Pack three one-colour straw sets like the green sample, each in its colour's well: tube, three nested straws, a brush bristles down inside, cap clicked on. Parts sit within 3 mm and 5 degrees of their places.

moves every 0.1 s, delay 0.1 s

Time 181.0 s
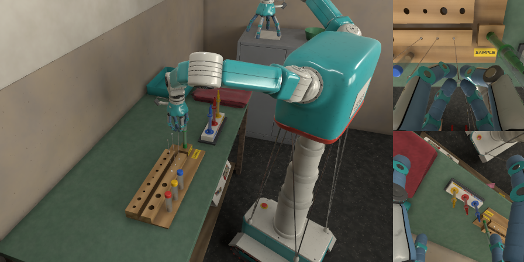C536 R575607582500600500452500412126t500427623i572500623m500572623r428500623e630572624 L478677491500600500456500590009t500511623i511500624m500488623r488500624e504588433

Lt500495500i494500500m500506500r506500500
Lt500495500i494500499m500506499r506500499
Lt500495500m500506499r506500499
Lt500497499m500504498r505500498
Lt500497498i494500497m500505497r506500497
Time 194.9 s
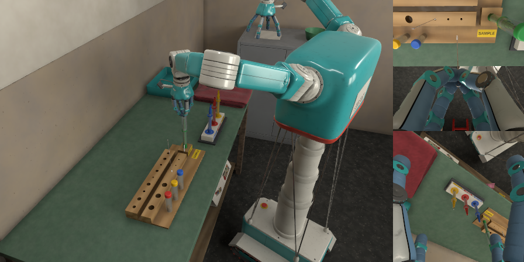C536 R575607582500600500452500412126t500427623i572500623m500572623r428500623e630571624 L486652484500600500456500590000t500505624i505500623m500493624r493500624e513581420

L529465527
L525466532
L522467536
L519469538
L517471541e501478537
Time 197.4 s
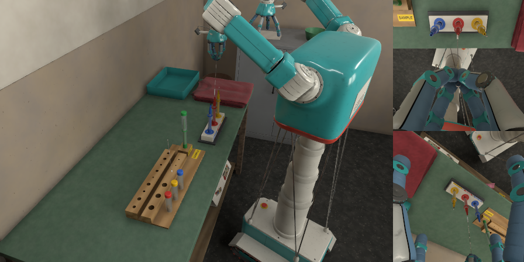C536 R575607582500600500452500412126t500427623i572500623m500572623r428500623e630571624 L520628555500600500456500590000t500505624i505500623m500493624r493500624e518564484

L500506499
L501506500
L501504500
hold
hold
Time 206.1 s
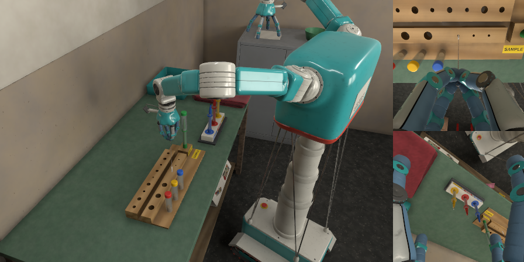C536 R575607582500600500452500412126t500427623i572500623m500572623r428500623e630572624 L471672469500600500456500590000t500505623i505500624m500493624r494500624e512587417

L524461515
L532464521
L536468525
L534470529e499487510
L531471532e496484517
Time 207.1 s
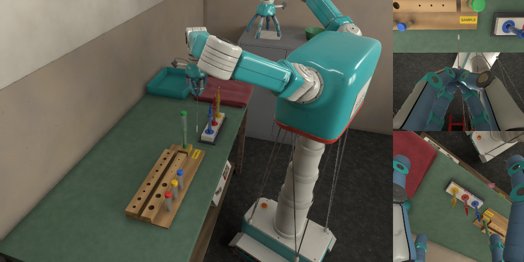C536 R575608582500600500452500412126t500427623i572500623m500572623r428500623e630572624 L499637497500600500456500590000t500505623i505500624m500493624r494500624e513574427

L521474542
L520476543
L518479545e503483544
L515486548e505486548
L512493548e504492548
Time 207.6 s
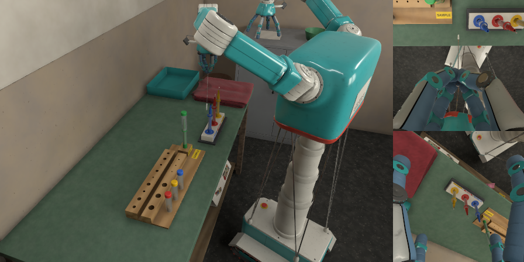C536 R575607582500600500452500412126t500427623i572500623m500572623r428500623e630571624 L509625518500600500456500590000t500505623i505500624m500493624r494500624e512565448

L509504538
L505512525
L502510511
hold
hold
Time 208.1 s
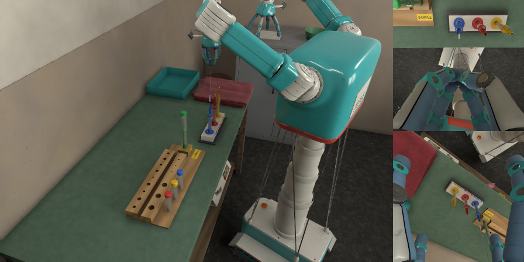C536 R574608583500600500452500412126t500427623i572500623m500572623r428500623e630571624 L513626538500600500456501590000t500505623i505500624m500493624r494500624e512564466

L501498499
L501499499
L503502499
L505505499
L505506499
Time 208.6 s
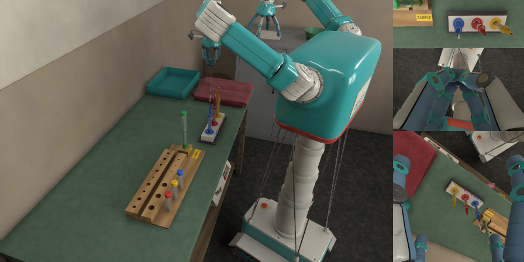C536 R574607582500600500452500412126t500427623i572500623m500572623r428500623e630571624 L514626538500600500456500590000t500505623i505500624m500493624r494500624e512564466

L503505499
L501505499
L500506499
L501504499
hold
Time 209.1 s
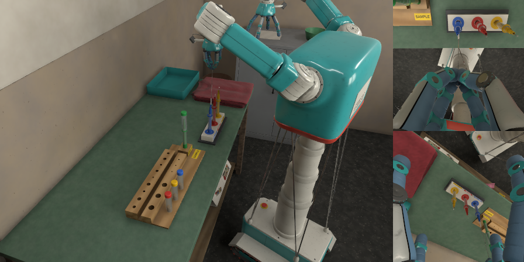C536 R575607582500600500452500412126t500427623i572500623m500572623r428500623e630571624 L514630538500600500456500590000t500505623i505500624m500493624r494500624e511565466

hold
hold
L498507500
L496518500
L497531499
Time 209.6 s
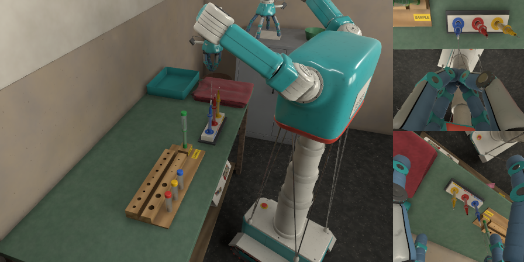C536 R575607582500600500452500412126t500427623i572500623m500572623r428500623e630571624 L514633538500600500456500590000t500505623i505500624m500493624r494500624e511566467

L499539499
L501546499e493516510
L502549499e493517512
L501549499e493520513
L501548499
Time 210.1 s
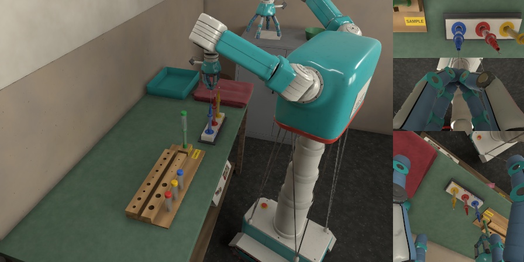C536 R575607582500600500452500412126t500427623i572500623m500572623r428500623e630571624 L513657538500600500456500590000t500505623i505500624m500493624r494500624e507574471

L501542499500500500500
L501532500
L500517500
L501505499
L501499499
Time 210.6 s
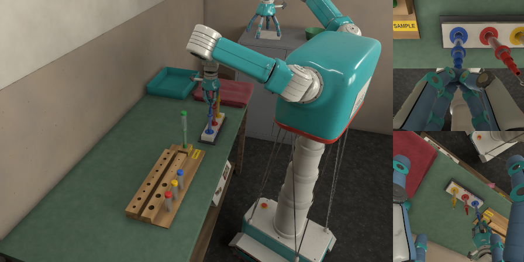C536 R574607583500600500452500412126t500427623i572500623m500572623r428500623e630572624 L513674538501600500456501590000t500505623i505500624m500493624r494500624e504584476

hold
Lt500499500i498500499
Li499500500m500501500r501500500
Lt500501500i501500500m500499500r499500500
Lt500502500i502500500m500498500r498500500
Lt500504500i504500500m500496500r496500500
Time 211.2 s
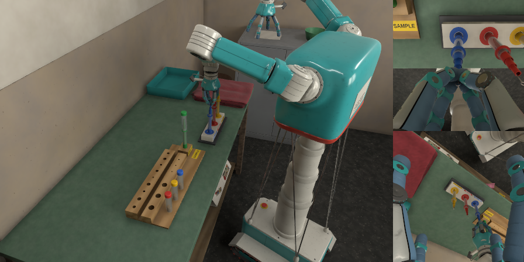C536 R575607582500600500452500412126t500427623i572500623m500572623r428500623e630572624 L513674538501600500456501590000t500505624i506500624m500492624r493500625e504584476

Lt500505500i505500500m500495500r495500500
Lt500511499i512500499m500489499r489500499
Lt500515499i516500499m500486499r485500499
Lt500513500m500489500r488500499
Li509500500
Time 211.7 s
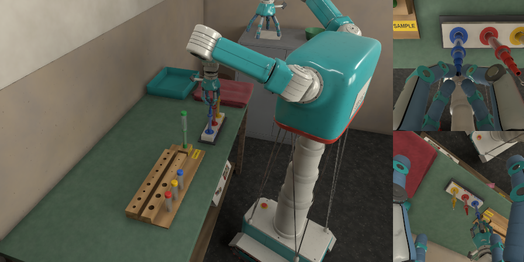C536 R575607582500600500452500412126t500427623i572500623m500572623r428500623e630572624 L513674538500600500456500590020t500516623i515500623m500483623r484500623e504584476

Li504500500
Lm500499500
L501497499
L500486499
L499475497
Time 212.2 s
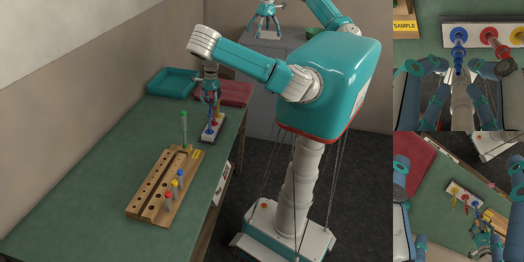C536 R575607582500600500452500412126t500427623i572500623m500572623r428500623e630572624 L513674538500600500456501590034t500524623i524500623m500477623r476500623e504584476

L494472483
L488477467
L484488454
L481499449e498497450
L480505448e500501450
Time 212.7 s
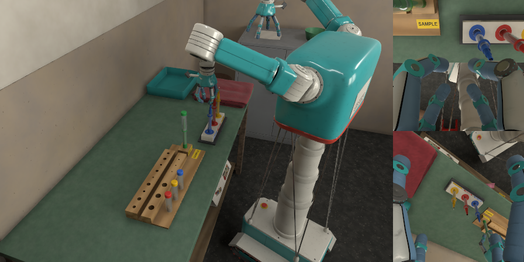C536 R575607582500600500452500412126t500427623i572500623m500572623r428500623e630572624 L508664523500600500456500590034t500524623i524500623m500477623r476500623e504578461

L481507448e502505450
L481508448e505508451
L481509447e508509452
L481510447
L481510448
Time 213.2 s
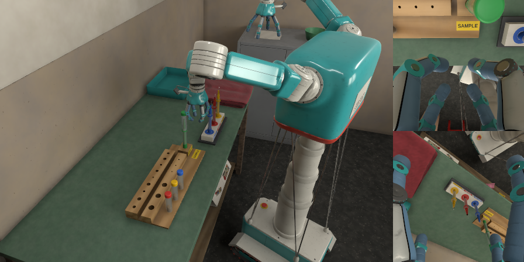C536 R575607582500600500452500412126t500427623i572500623m500572623r428500623e630572624 L497668495500600500456500590034t500524623i524500623m500477623r476500623e506581434

L481511449
L480512449
L480513449
L481514449
L482516450
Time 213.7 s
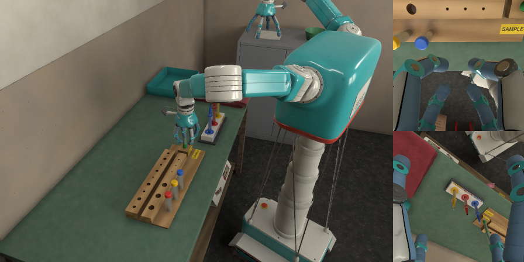C536 R575607582500600500452500412126t500427623i572500623m500572623r428500623e630571624 L487676467500600500456500590034t500524623i524500623m500477623r476500623e515588412

L481519451
L482523453
L484526456
L488527466500500501500
L492525478e495508502
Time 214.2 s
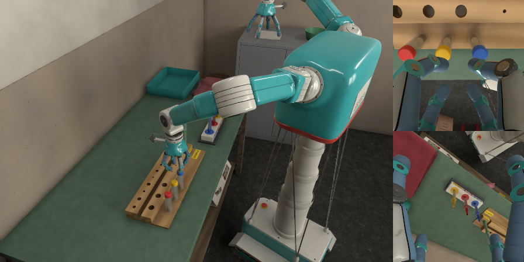C536 R575607582500600500452500412126t500427623i572500623m500572623r428500623e630571624 L478687444501600500456500590034t500524623i524500623m500477623r476500623e521592403

L496515490
hold
hold
hold
L501508500
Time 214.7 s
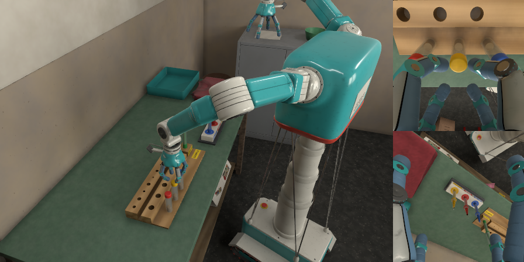C536 R575607582500600500452500412126t500427623i572500623m500572623r428500623e630571624 L476694438500600500456500590034t500524623i524500623m500477623r476500623e520594404

L500518500
L500522500
L500521500
L501520500
L501517500
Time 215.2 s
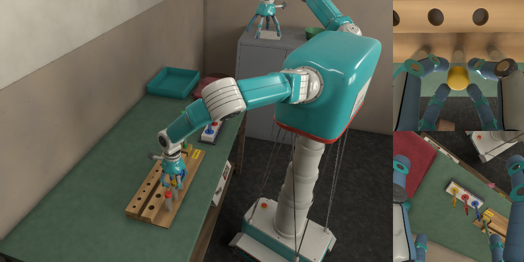C536 R575607582500600500452500412126t500427623i572500623m500572623r428500623e630571624 L476704438500600500456500590034t500524623i524500623m500477623r476500623e515597408

L500509500
L500502500
hold
hold
Lt500494500i492500500m500505500r505500500
Li490500500
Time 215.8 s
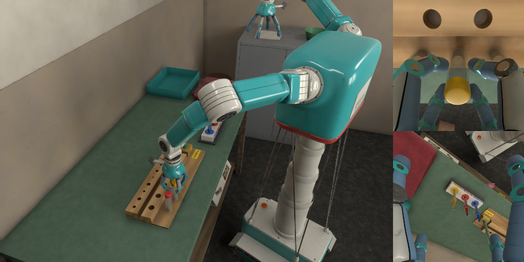C536 R575607582500600500452500412126t500427623i572500623m500572623r428500623e630571624 L476708439500600500456500590034t500524623i524500623m500477623r476500623e513599410

Lt500494500i495500500m500505500r505500500
Lt500494500i494500500m500506500r505500500
Lm500506500r505500500
Lt500498499i497500499m500502499r502500499
Lt500488493i483500490m500517490r517500491
Lt500479487i471500480m500528480r528500481
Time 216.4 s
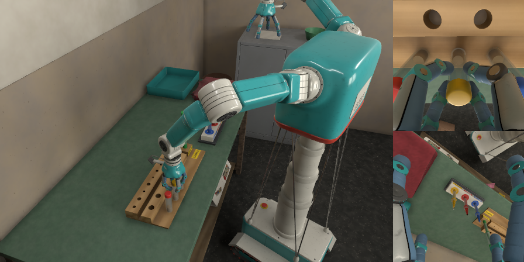C536 R575607582500600500452500412126t500427623i572500623m500572623r428500623e630571624 L476708439500600500456500590021t500517624i517500624m500482624r482500624e513599410

L501493499m500528481r528500481
L501481499t500480488i472500481r528500482
L501469500t500479486i471500479m500529480r530500480
L501461501i470500478m500530479r530500479
L503455506t500478486
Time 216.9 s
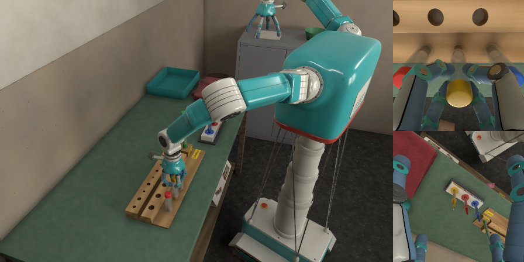C536 R575607582500600500452500412126t500427623i572500623m500572623r428500623e630571624 L476701438500600500456500590018t500515623i515500622m500484622r483500622e517596407

L505451512t500478485i469500477m500531478r531500478
L508452521t500477485i468500476m500532477r532500477
L512459530
L515468538t500477484i468500475m500532476r533500476
L518477545
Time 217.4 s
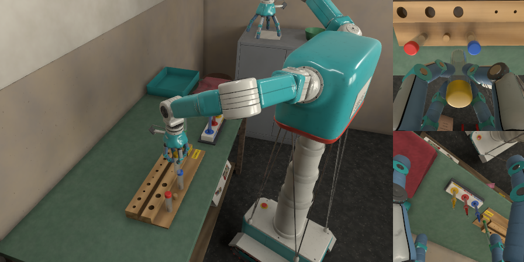C536 R575607582500600500452500412126t500427623i572500623m500572623r428500623e630571624 L479679445499600500456500590018t500515622i515500622m500484622r483500622e524591400

L519483549
L519485550e481494523
L519485549t500476484i467500474m500533475r533500475e480492528
L520485549e480492531
L520486549e480492535
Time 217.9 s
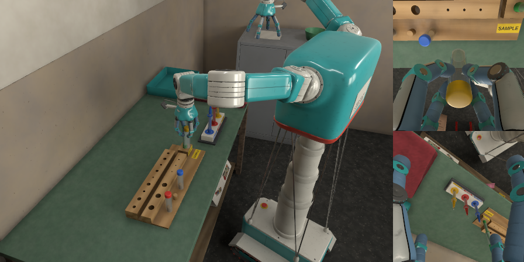C536 R575607582500600500452500412126t500427623i572500623m500572623r428500623e630571624 L489667473499600500456500590018t500515622i515500622m500484622r483500622e516589411

L519485549
L519484549
L519484548
L519484548
L518484549e492490546
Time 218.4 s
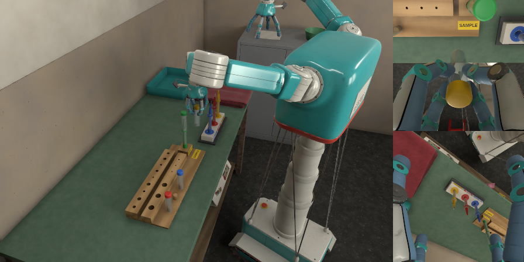C536 R575607582500600500452500412126t500427623i572500623m500572623r428500623e630571624 L498661497500600499456500590018t500515622i515500622m500484622r483500622e506584431

L519485549e495489548
L519485549501500500500e498491548
L519485549
L519486549
L520487549
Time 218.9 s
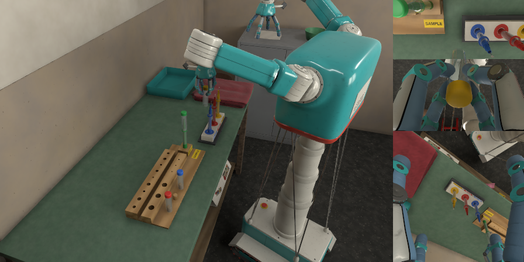C536 R575607582500600500452500412126t500427623i572500623m500572623r428500623e630571624 L508652526500600500456500590018t500515622i515500622m500484622r483500622e503580457

L520488549
L520490549
L521492549
L521496549e520502549
L521500549
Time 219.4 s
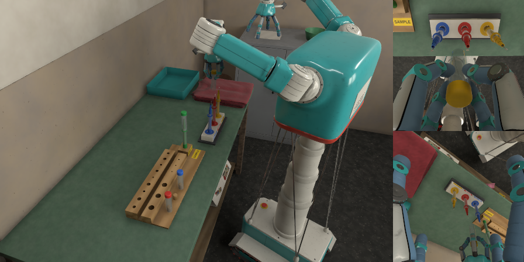C536 R575607582500600500452500412126t500427623i572500623m500572623r428500623e630571624 L518647553500600500456500590018t500515622i515500622m500484622r483500622e508580483

L519506543
L514514530
L508514516
L503507506
hold
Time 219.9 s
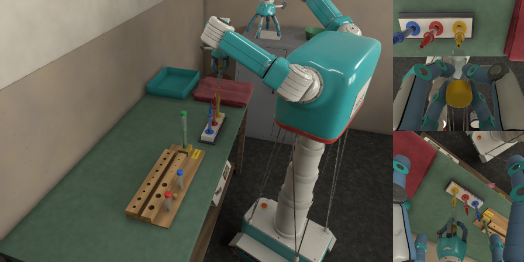C536 R575607583500600500452500412126t500427623i572500623m500572623r428500623e630572624 L526652573500600500456500590018t500515622i515500622m500484622r483500622e517585502

hold
hold
L499502498
L497508498
L498516498
L500523499
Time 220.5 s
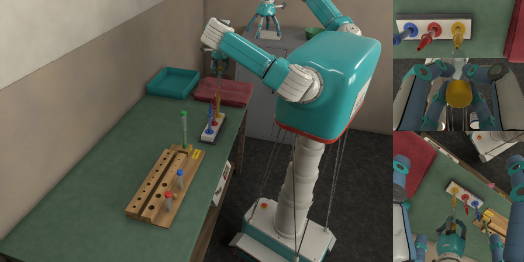C536 R575607582500600500452500412126t500427623i572500623m500572623r428500623e630572624 L525654573500600500456500590018t500515622i515500622m500484622r483500622e516586503

L501527500
L501528499
L501524499
L501519499
L501510499
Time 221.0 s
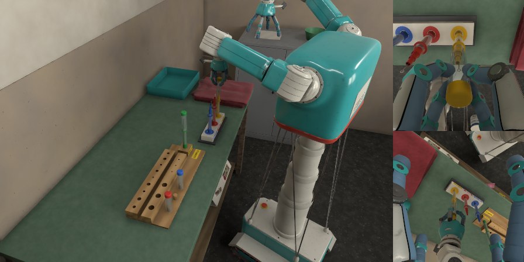C536 R574607582500600500452500412126t500427623i572500623m500572623r428500623e630572624 L525668573500600500456500590018t500515622i515500622m500484622r483500622e515593504

hold
hold
hold
L500498501
L500500501
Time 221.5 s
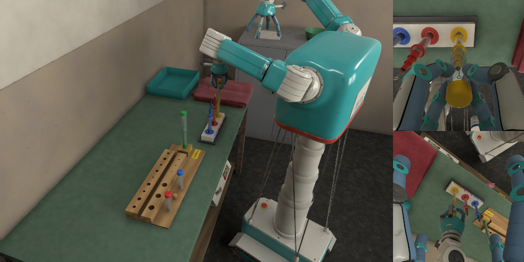C536 R575607582500600500452500412126t500427623i572500623m500572623r428500623e630572624 L525671573500600500456500590018t500515622i515500622m500484622r483500622e515595505

L500503500
L500505500
L501506500
L501506499
L501508499
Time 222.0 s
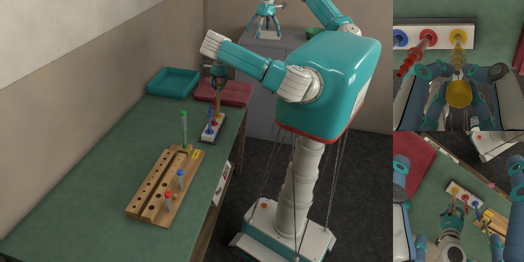C536 R575607582500600500452500412126t500427623i572500623m500572623r428500623e630572624 L525674574500600500456500590018t500515622i515500622m500484622r483500622e515597506

L501509499
L501511498
L501515498i466500473m500534474r534500474
L500515498t500475482i466500472m500535473
L500512497i465500472r535500473
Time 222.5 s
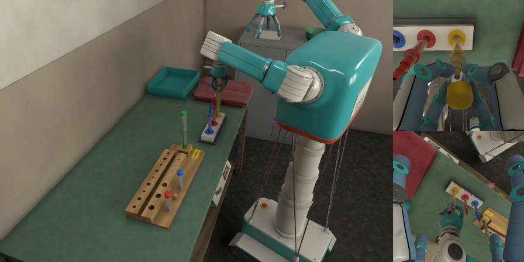C536 R575607582500600500452500412126t500427623i572500623m500572623r428500623e630571624 L525675574500600502456498590017t500515622i514500622m500484622r484500622e515598506

L500505497t500474481i465500471m500535472r535500472
L500498498t500473481i464500470m500536471r536500471
L500494499t500472480i463500468m500537469r537500469
L501491499
hold
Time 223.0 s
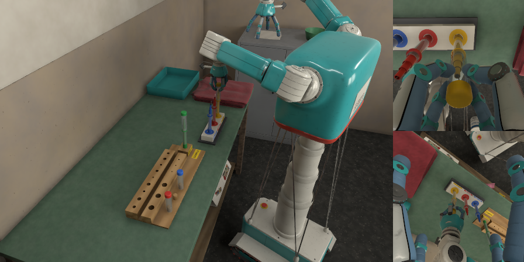C536 R574608583500600500452500412126t500427623i572500623m500572623r428500623e630572624 L525674574500600500456500590017t500515622i514500622m500484622r484500622e515597506

L501495499
hold
hold
hold
L501500499
L501502500501500500500
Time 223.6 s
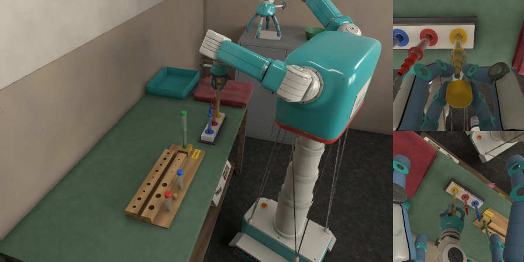C536 R574607582500600500452500412126t500427623i572500623m500572623r428500623e630571624 L525673573500600500456500590017t500515622i514500622m500484622r484500622e515596505

L501504500
L501504499501500501500
hold
hold
hold
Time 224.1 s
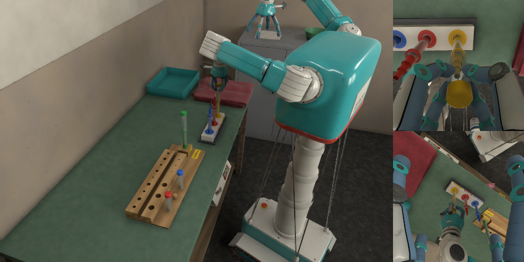C536 R575607582500600500452500412126t500427623i572500623m500572623r428500623e630571624 L525675574499600502456498590017t500515622i514500622m500484622r484500622e515597505

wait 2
Lt500474482i465500471m500535472r535500472
Lt500486493i480500489m500520490r520500490
Lt500501500i499500500m500501500r501500500
Lt500502500i501500500m500499500r499500500
Lt500502499i502500499m500498499r498500499
Lt500503499i503500499m500497499r497500499
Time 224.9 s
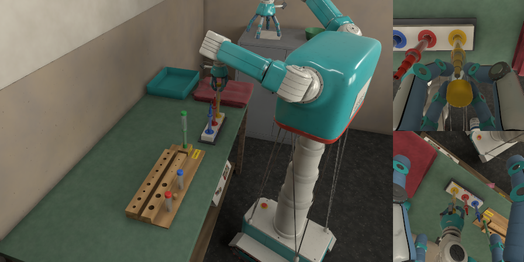C536 R575607582500600500452500412126t500427623i572500623m500572623r428500623e630572624 L525675574499600502456498590021t500517623i516500623m500483623r482500623e515597505

Lt500503500i503500500m500497500r497500500
Li503500500m500497500r497500500
Lt500502500i504500500
L500491500t500502501i504500501m500498501r498500501
L500479500t500502501m500498501
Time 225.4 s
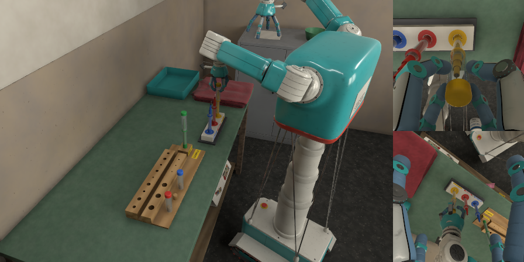C536 R575607582500600500452500412126t500427623i572500623m500572623r428500623e630572624 L525675573499600502456498590029t500521622i521500622m500479622r478500622e515597505

L500469498t500502501m500498501
L500466495
L495470483i501500500
L487478466m500499500
L482487452e479483456
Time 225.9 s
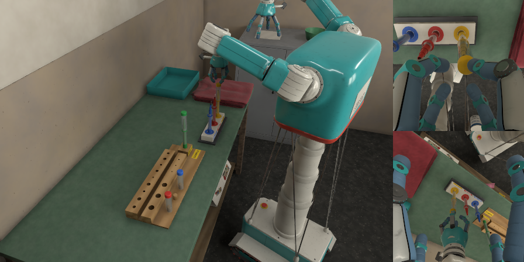C536 R575607583500600500452500412126t500427623i572500623m500572623r428500623e630571624 L523660569499600502456498590033t500523623i523500623m500477623r477500623e514589500

L481494447e481484452
L482499447
L482503447499500499500
L481505446
L480505446
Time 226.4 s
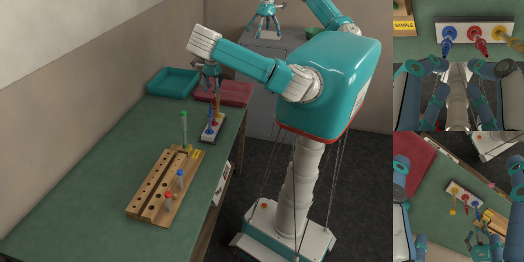C536 R575607583500600500452500412126t500427623i572500623m500572623r428500623e630571624 L513660541500600502456498590034t500523623i524500623m500476623r477500623e504582475

L481505448
L481507448
L481508448
L481508447e506503451
L481508448e509503453
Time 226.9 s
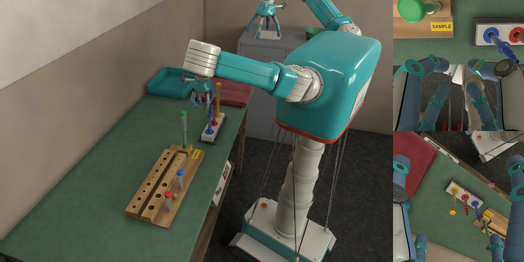C536 R574607582500600500452500412126t500427623i572500623m500572623r428500623e630571624 L503664512500600502456498590034t500523623i524500623m500476623r477500623e502584446

L482508448e512504453
L482509448499500500500
L481509448
L481510448
L481511448
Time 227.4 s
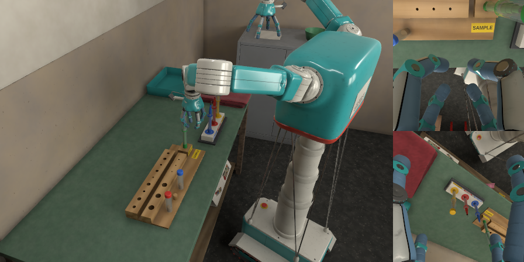C536 R575607582500600500452500412126t500427623i572500623m500572623r428500623e630572624 L493669484500600501456499590034t500523623i524500623m500476623r477500623e509587421

L481511448
L481512449
L481512449
L481513449
L482515450
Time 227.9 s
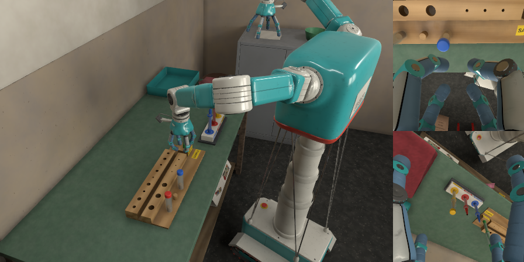C536 R575607582500600500452500412126t500427623i572500623m500572623r428500623e630572624 L483676456500600501456499590034t500523623i524500623m500476623r477500623e520591404

L482517450
L482519451
L482521451499500500500
L485523459
L489524471
